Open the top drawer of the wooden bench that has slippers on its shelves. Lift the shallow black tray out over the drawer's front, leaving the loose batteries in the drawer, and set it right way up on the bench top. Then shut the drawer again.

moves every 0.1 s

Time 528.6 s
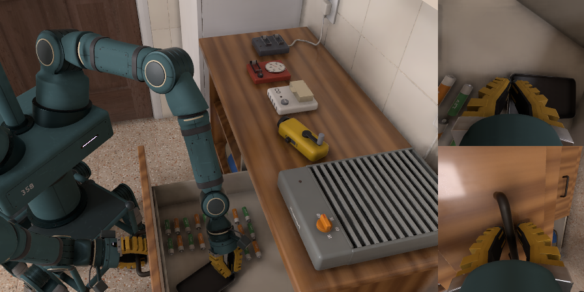C543 R451711378592534521467594492022e393617337 L505729378520586453417490446000e468619443

L502474503
L502476503
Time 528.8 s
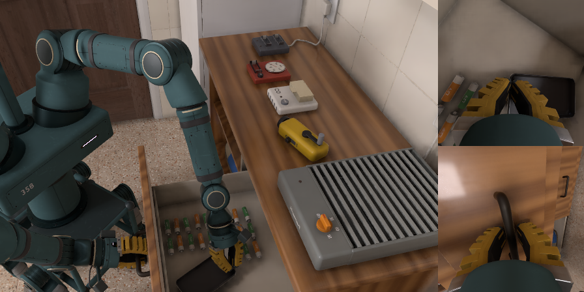C543 R451711378592534521467594492022e393617337 L505723378520586453417490446000e468613444

L502482503
hold
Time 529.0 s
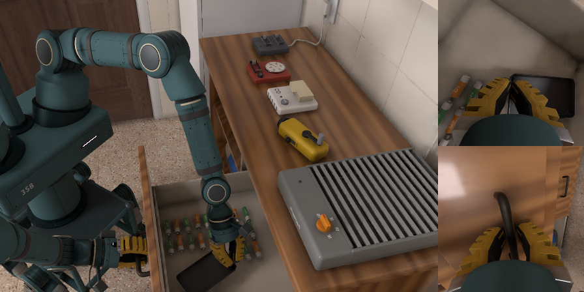C543 R451711378592534521467594492022e393617338 L505719379520586453417490446000e467609444

hold
hold
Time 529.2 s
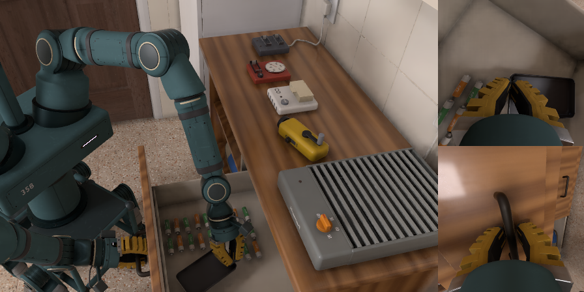C543 R451711378592534521467594492022e393617338 L505719379520586453417490446000e467609444

L500500500
L500498501
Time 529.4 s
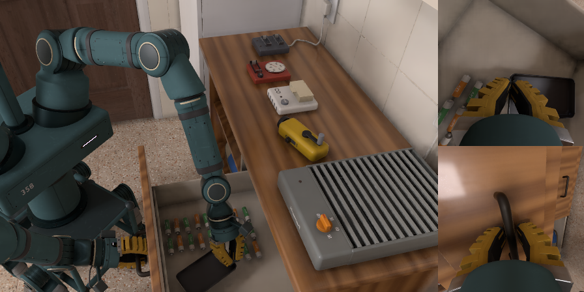C543 R451711378592534521467594492022e393617338 L505718379520586453417490446000e467609444

L499488505499498500500
L497477509500495500500
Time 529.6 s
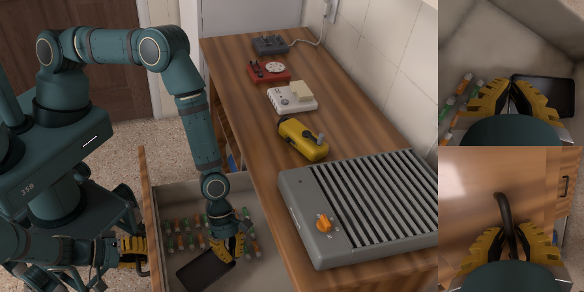C543 R451711378592534521467594492022e393617338 L505715381521586453418490444000e467607445

L496464513500492500500
L494454516500490501500
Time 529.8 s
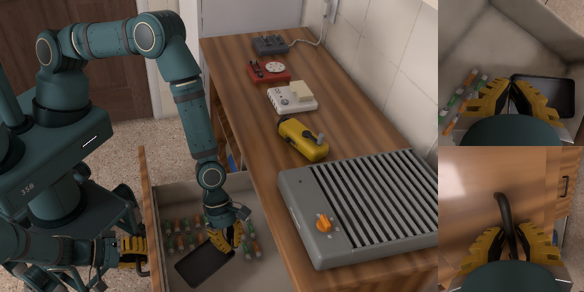C543 R451711378592534521467594492022e393617337 L504706384524586455422490439000e465599447

L494451519500489501500
L494451519501489500500
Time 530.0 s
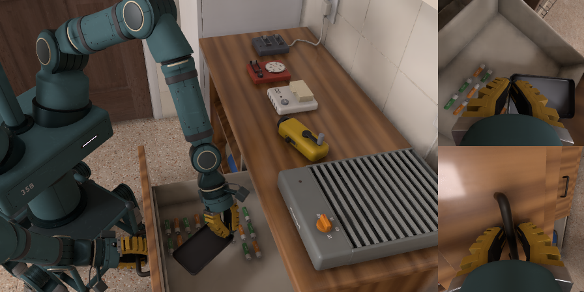C543 R451711378592534521467594492022e393617337 L502696388527586457427489433000e461589449

L494450519501489500500
L494449519500489500500
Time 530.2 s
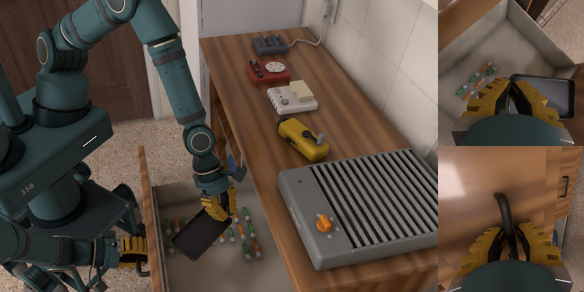C543 R451711378592534521467594492022e393617337 L501684392531586459433489427000e453578450

L495451519500489500500e458460499
L495451519501489501500e453464496
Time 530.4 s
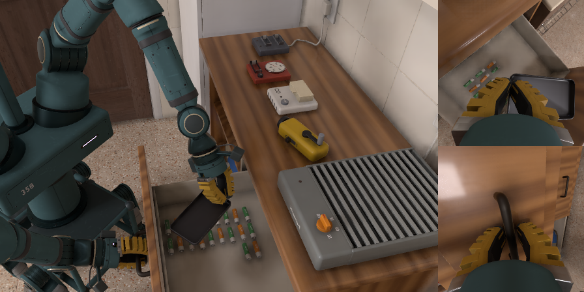C543 R451711378592534521467594492022e393617337 L500674396534586461439489422000e445569451

L495451521501489501500e450467496
L496452525500488500500e450471497
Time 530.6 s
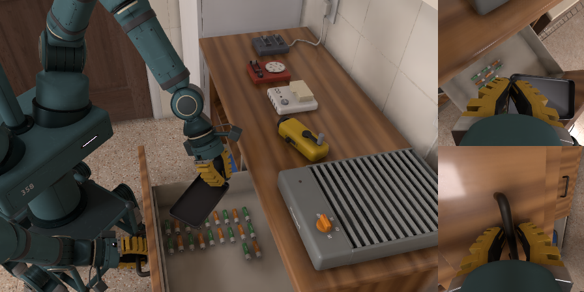C543 R451711378592534521467594492022e393617337 L499663401537586464446489417000e434562450

L498455530500487500500e454475501
L500459535501487500500
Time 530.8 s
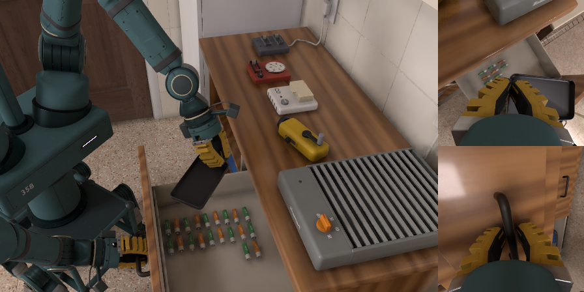C543 R451711378592534521467594493022e393617337 L498654408540586468454489412000e425556451

L503466542501486500500
L505473547501486500500
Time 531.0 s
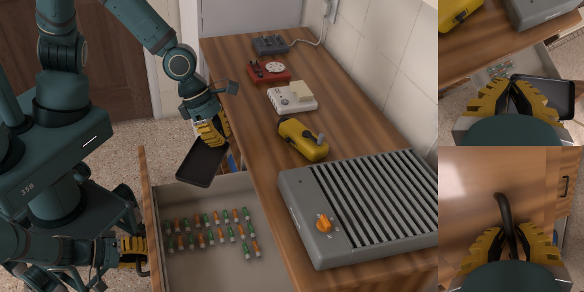C543 R451711378592534521467594493022e393617337 L499647417543586473463489408000e417552453

L508481549500487500500e482492507
L510487551500488500500e490494509
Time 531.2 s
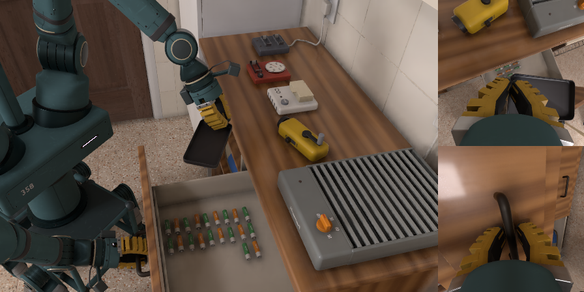C543 R451711378592534521467594493022e393617337 L500643428545586476472489405000e413550455

L511493552501488500500e498494514
L511498553501488500500e504495516
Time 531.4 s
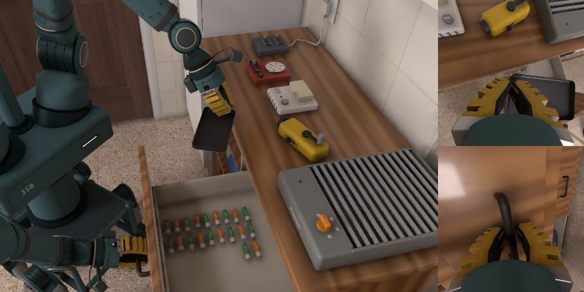C543 R451711378592534521467594493022e393617337 L502642440547586481480489403000e413549458

L512499554500489500500e507496517
L512500554500489500500e508497517
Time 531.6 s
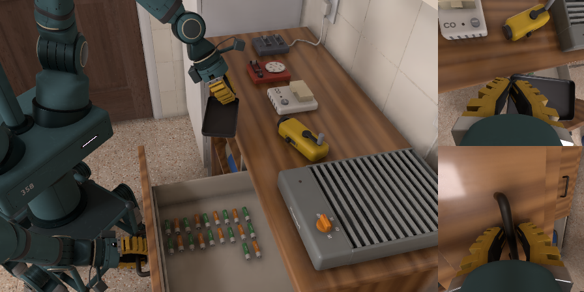C543 R451711378592534521467594493022e393617337 L505642451549586484488489401000e414548463

L512500553500489500500
L511500553501489500500
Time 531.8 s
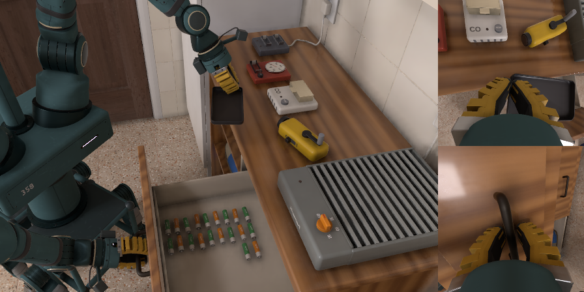C543 R451711378592534521467594493022e393617337 L507642463550586489497489401000e416547467

L511499553501489500500
L511500552500489500500
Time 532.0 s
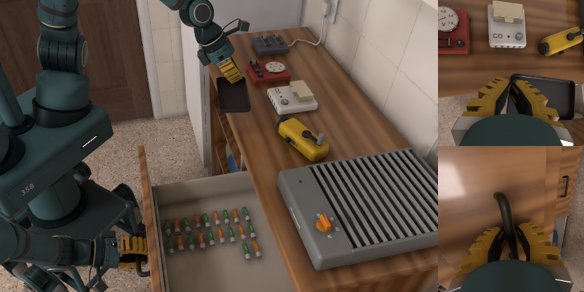C543 R451711378592534521467594493022e393617337 L510642475550586493505490401000e419547469

L511506548500489500500
L512513543500490500500
